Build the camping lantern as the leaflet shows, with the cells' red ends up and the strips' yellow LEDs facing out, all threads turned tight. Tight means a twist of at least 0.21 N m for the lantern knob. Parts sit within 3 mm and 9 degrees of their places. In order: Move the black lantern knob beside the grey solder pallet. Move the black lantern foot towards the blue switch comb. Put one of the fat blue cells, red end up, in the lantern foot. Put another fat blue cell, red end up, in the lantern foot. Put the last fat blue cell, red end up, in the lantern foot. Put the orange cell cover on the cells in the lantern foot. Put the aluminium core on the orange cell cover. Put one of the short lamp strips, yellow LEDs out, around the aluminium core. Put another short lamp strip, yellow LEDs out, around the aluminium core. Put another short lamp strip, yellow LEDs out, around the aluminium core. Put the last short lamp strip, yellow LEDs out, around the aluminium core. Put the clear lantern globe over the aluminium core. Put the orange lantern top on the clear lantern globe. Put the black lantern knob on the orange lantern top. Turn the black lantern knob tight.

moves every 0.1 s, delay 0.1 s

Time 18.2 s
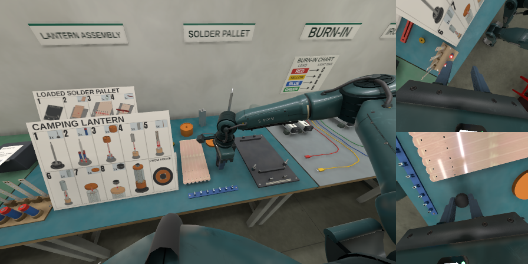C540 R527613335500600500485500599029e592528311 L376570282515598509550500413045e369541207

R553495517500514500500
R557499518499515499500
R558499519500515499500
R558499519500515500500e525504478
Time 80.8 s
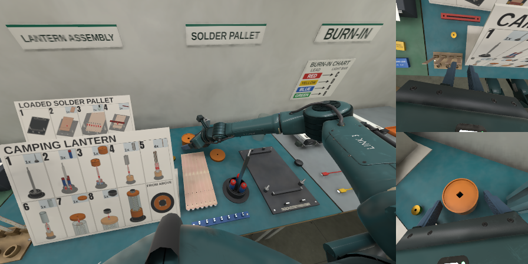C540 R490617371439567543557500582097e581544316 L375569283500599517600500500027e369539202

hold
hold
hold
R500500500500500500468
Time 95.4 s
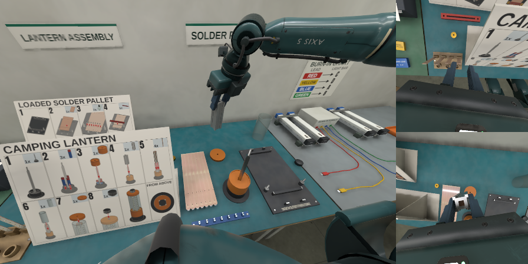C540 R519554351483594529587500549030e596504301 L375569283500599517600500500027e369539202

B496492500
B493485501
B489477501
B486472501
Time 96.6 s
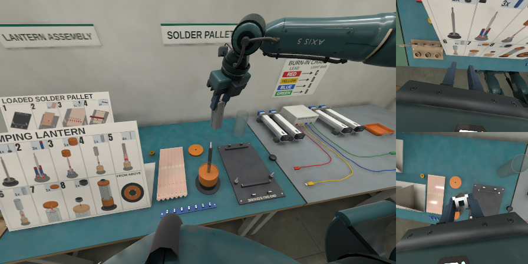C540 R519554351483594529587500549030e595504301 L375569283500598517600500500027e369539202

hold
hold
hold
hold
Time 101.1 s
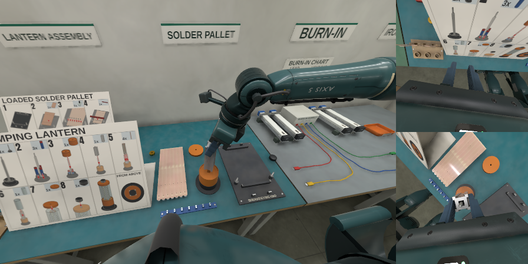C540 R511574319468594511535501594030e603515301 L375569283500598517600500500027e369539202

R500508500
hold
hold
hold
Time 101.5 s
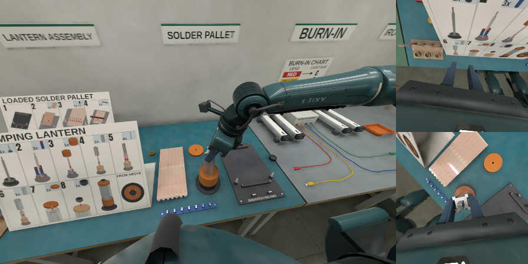C540 R511581319468594511534501594030e602517302 L375569283500598517600500500027e369539202

R501501500500501500515
hold
hold
hold
R499500500
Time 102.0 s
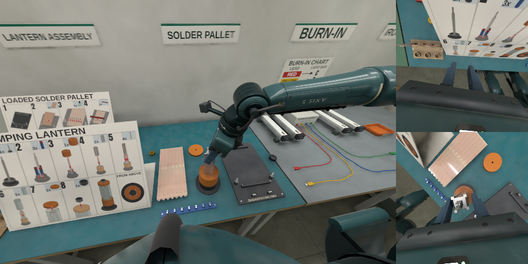C540 R511581319468594511535501594045e603517302 L375569283500599517600500500027e369539202

hold
R502494499 L495502500499499500500
R506483498500499500500 L486505501497497500500
R509473497 L474509502495495500500
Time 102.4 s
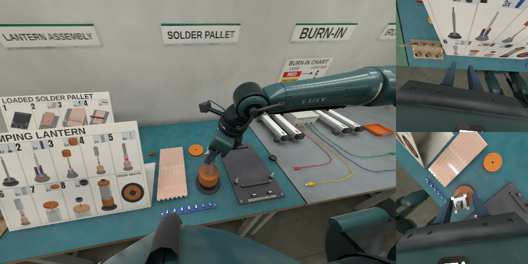C540 R511580319468594511535501594045e603516302 L375569283500599517600500500027e369539202

R510469496 L464513503493494500500
R510467495 L458515503492493499500
R511465495 L457515503492492499500
R521470497500499499500e516494481 L463513503494493500500
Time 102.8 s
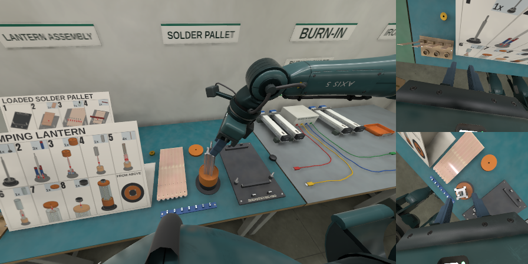C540 R515568317468594511535501594045e607514297 L361574285500600507600500509027e368537207

R538482500500500498500 L473510502496495500500
R552494502499500497500 L485505501497497500500
R559504504499500497500 L494501501
R561509505499500497500
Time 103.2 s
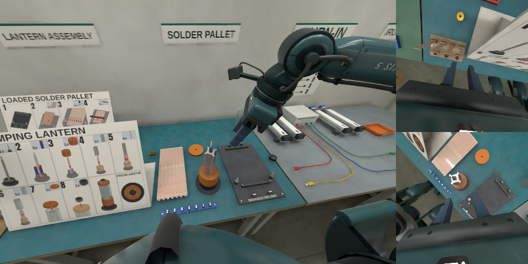C540 R530559317470595511535500594045e618516286 L349579286501600500599499517027e367536214

R563511505498500496500
R563510505498500495500
R563510505499500495500 L500500500
R563510505499500496500
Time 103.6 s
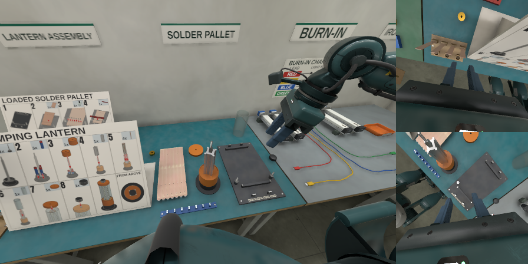C540 R553562318473596509535501594045e629529270 L348579286500600500599500517027e367536214

R564511506499500496500
R562510506499500495500
R561510505498501495500
R552509504499501496500e502512485 Le500500499
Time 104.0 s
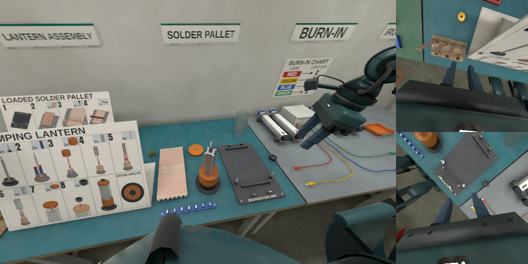C540 R583566321479598507534500594045e633537257 L348579286500600500599500517027e367536214

R540507504499500497500e501510491
R524504503
R511502501
hold
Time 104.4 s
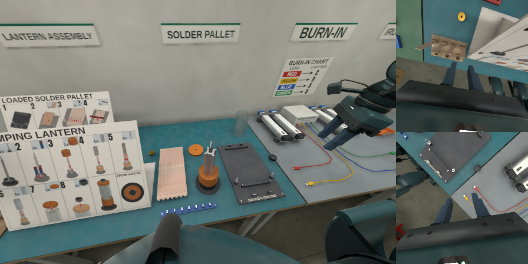C540 R600569322483598505535501594045e634541252 L348578286500600500599500517027e367536214

hold
hold
L500508502
L500517503
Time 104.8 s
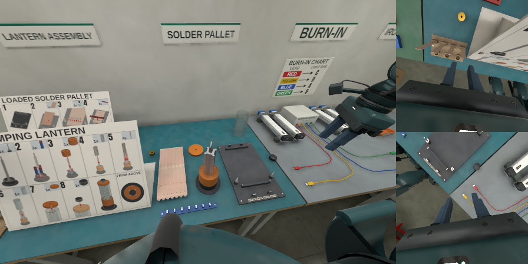C540 R601569322483598506535501594045e634541252 L348579286500600500599500517027e367536214

L500522502
L500520501
L500517500
L500512500
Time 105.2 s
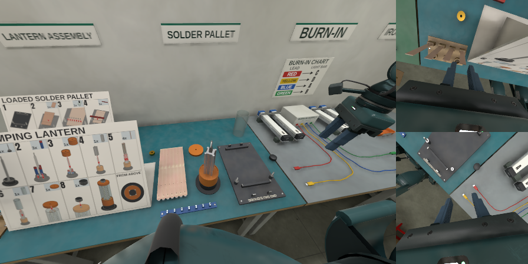C540 R601569322483598506535501594045e634541252 L348587287500600500599500517027e367537214

L500507500
hold
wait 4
L499499499
hold
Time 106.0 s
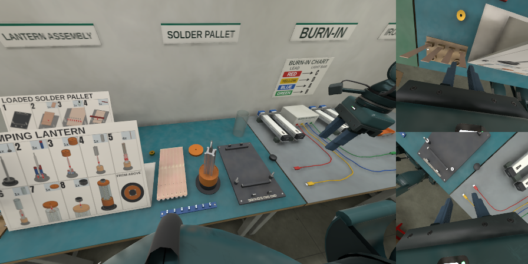C540 R601569322483598506535501594045e634541252 L348590287500600500599500517027e367537214

hold
hold
L500500500500500501484
hold
L500500500500500500500
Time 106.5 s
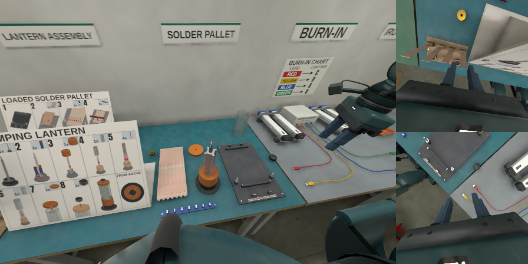C540 R601569322483598506535501594045e634541252 L348590287500600500599500517023e367537213

hold
hold
hold
L500494500
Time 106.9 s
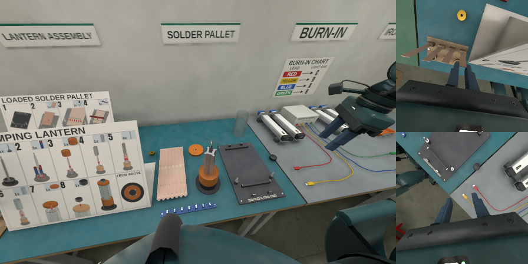C540 R601569322483598506535501594045e634541252 L348590287500600500599500517015e367537213

L500484500
L501474497
L502468490500501500500
L505473475500502500500
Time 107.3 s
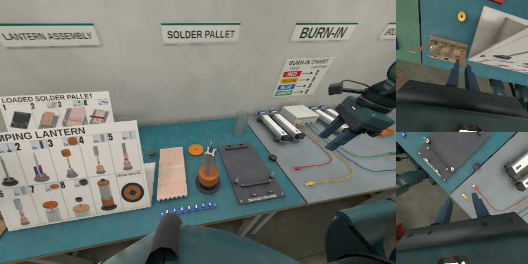C540 R601569322483598506535501594045e634541252 L348582286500600500599500517015e367537213

Re499500500 L510486455500504500500e509509459
L522495450500505499500e513513453
L539494463500506499500
L552491485499507499500
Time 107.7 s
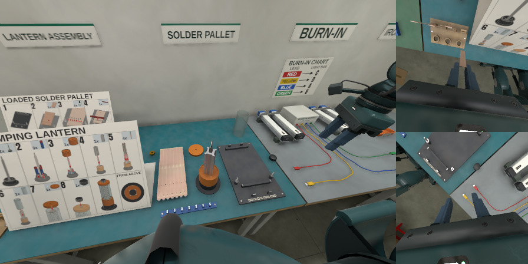C540 R601569322483598506535500594045e634541252 L355576269499600501599500511015e371540199

L559488504499506499500
L561487516499505499500
L561487520500505499500
L562487521500505499500
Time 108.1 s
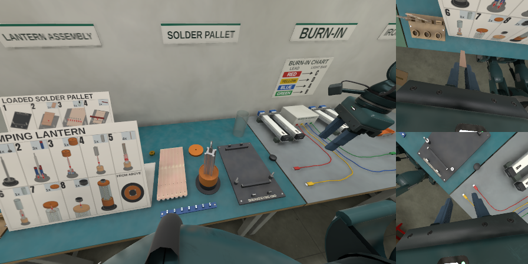C540 R601569322483598506535501594045e634541252 L379570270499600500600501503015e371540197

L562487520500505499500
L562487520499505499500
L562486520499505499500
L562486521500506499500e500478560
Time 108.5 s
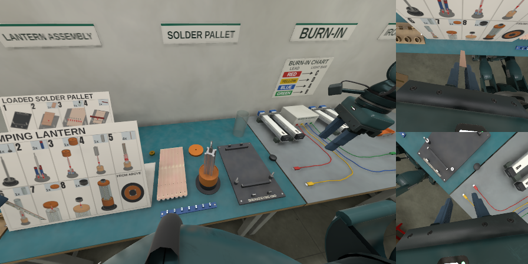C540 R601569322483598506535501594045e634541252 L405565278499600500600501495015e367535214

L562487521500506500500e506473563
L562487520500505500500
L562487520500505499500
L562486520500505499500
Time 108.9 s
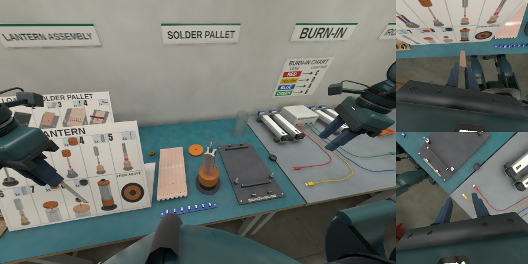C540 R601569322483598506535501594045e634541252 L430559286499600500599501487015e370525241

L563486520500505499500
L563487521500505499500e542474556
L563487521500505499500e547475550
L562487520501504499500e551478544
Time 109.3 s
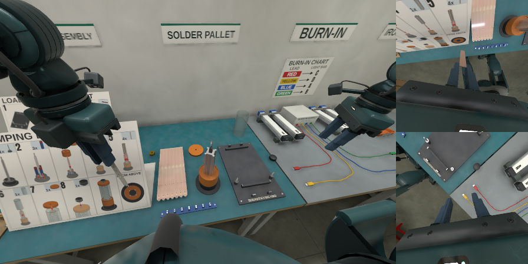C540 R601569322483598506535500594045e634541252 L456554294499600500598501480015e384514267

L562487520501505499500e554482539
L562487520500505499500e557484534
L563487520500505499500
L562487520501505500500
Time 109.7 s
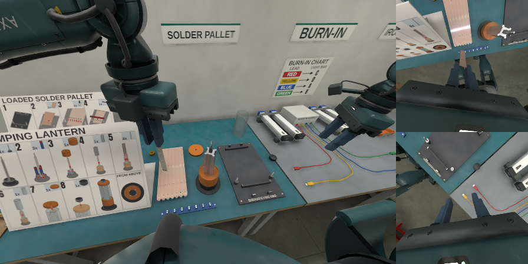C540 R601569322483598506535501594045e634541252 L479548301499600500596501474015e407506283

L561487519501505500500
L553489517500504499500
L540493513500503499500
L524496508501502499500
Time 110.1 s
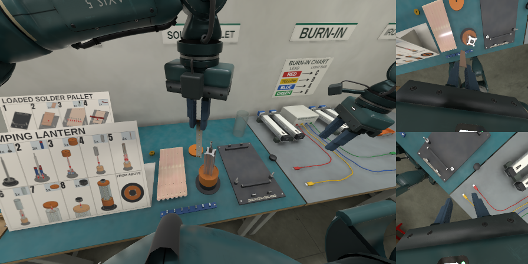C540 R601569322483598506535501594045e634541252 L503543308499600500594501467015e431502291

L511498503
hold
hold
hold
hold
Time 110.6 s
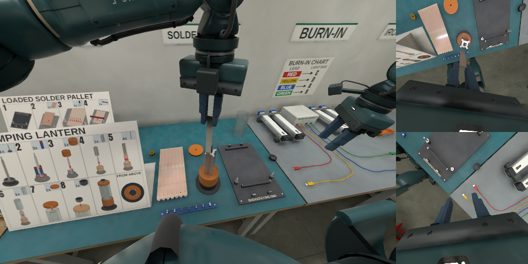C540 R601569322483598506535501594045e634541252 L509542310500600500594500465015e437501291

L502505503500499500500
L504509505501499500500
L504510504
L502508502
L501506501
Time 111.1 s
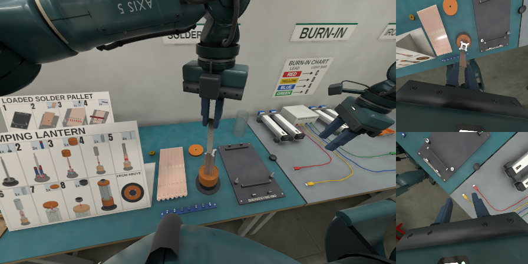C540 R601569322483598506535501594045e634541252 L511545311500600501594501466015e438502292

L500504501
L500504501
L500504500
L500503500
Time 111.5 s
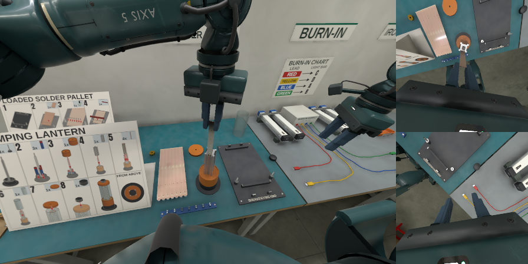C540 R601569322483598506535501594045e634541252 L511547312500600501594501466015e438503293

hold
hold
hold
L500508500
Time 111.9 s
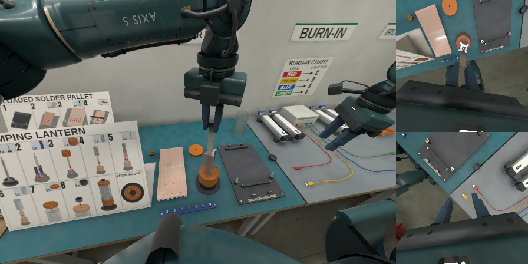C540 R601569322483598506535501594045e634541252 L511548312500600501594501466015e438504293

L500516500
L500524500
L500529500
L500532500
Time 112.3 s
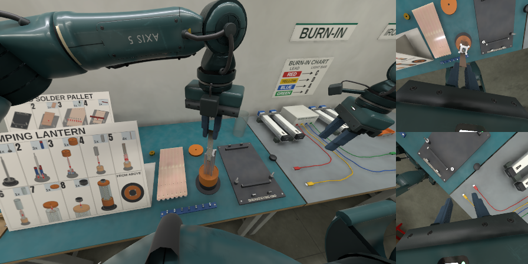C540 R601569322483598506535501594045e634541252 L511555312500600501594501466015e438506294

L499532500
L500530500
L500527500
L500521500
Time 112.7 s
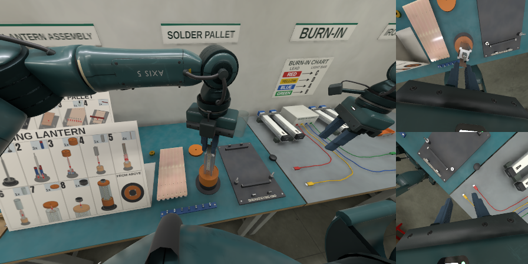C540 R601569322483598506535501594045e634541252 L511569312500600501594501466015e437512296

L500513500
L500506500
L500503500
hold
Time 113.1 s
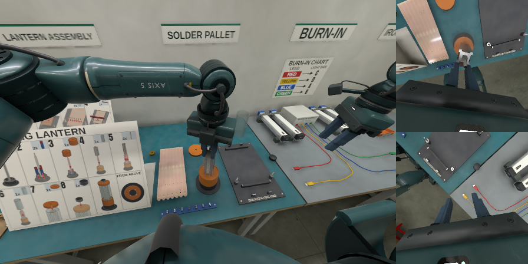C540 R601569322483598506535500594045e634541252 L511573312500600502594500466015e437515297

hold
L500503500500500500510
hold
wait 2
L500493500
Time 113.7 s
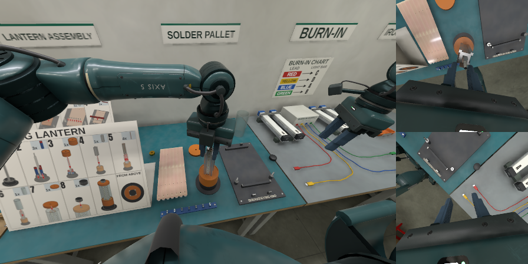C540 R601569322483598505535501594045e634541252 L511574312500600501594500466025e436515297

L500481500
L500470500499500500500
L500465500
L492468498499499500500
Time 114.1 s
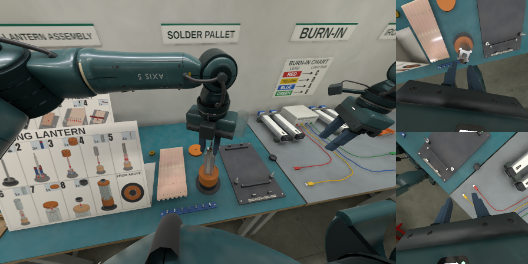C540 R601569322483598506535501594045e634541252 L511566312500600501594500466025e436512296

L477475495499498500500
L459486493499496500500
L446498491500495500500
L440507489500495500500
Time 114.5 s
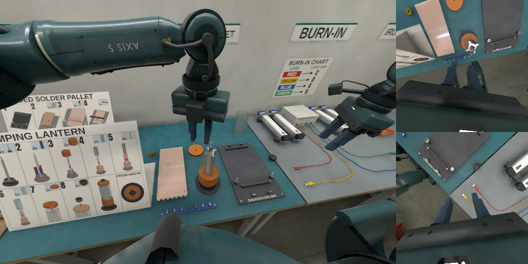C540 R601569322483598506535501594045e634541252 L501556310500600500595500469025e428508293

L438510489499495500500
L438510489499495501500e445508472
L437510489499495501500
L438509489500495500500
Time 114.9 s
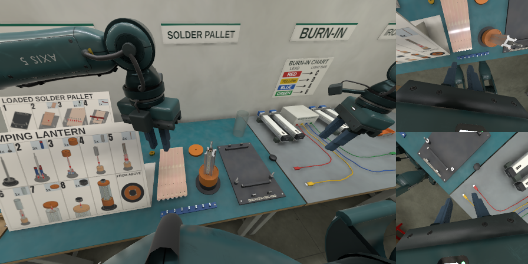C540 R601569322483598506535501594045e634541252 L476559306500600500597500476025e404511284

L437509489500494500500
L438510489499494501500
L438510489499495501500
L438509489499495500500
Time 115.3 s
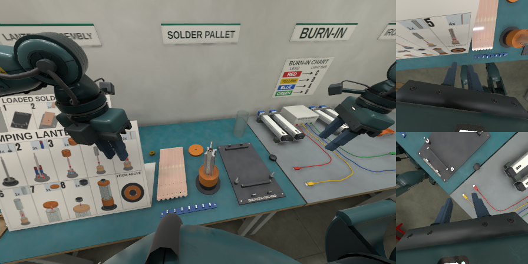C540 R601569322483598506535501594045e634541252 L449563302500600500599500485025e383518267

L437509489500495500500
L439509489500495501500e479515449
L438509489500495501500e484513449
L438509490500495500500
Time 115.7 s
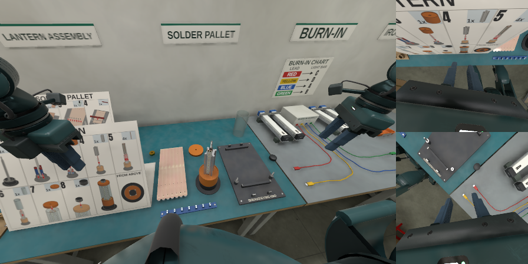C540 R601569322483598506535501594045e634541252 L423567298500600500600500492025e371526244

L438509490500494500500
L438509490499494501500
L438509490500495501500
L438509490500495501500
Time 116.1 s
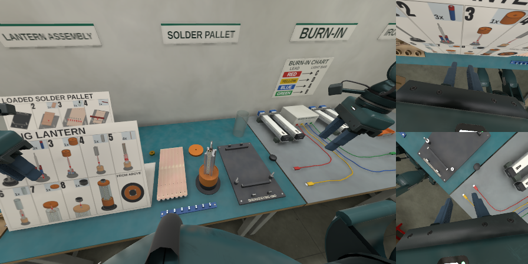C540 R601569322483598506535501594045e634541252 L396570293501600500600499500025e367532226

L438509489500495501500
L438509490500494501500
L438509490500494501500
L438509490500495501500
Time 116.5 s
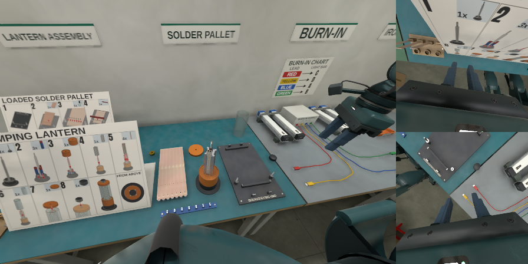C540 R601569322483598506535501594045e634541252 L370574289500600500600500508025e367536215

L440509491500495501500
L449507493500496501500
L461505495500497501500
L477503498501498501500
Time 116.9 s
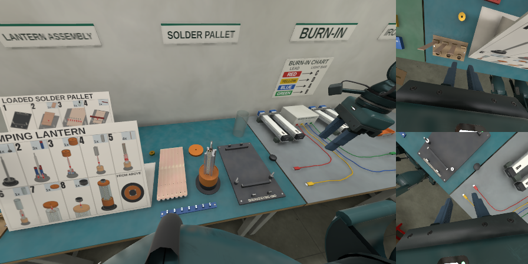C540 R601569322483598506535501594045e634541252 L345578285500600499599500515025e367536214

L490501500
hold
L500500501500500500500
hold
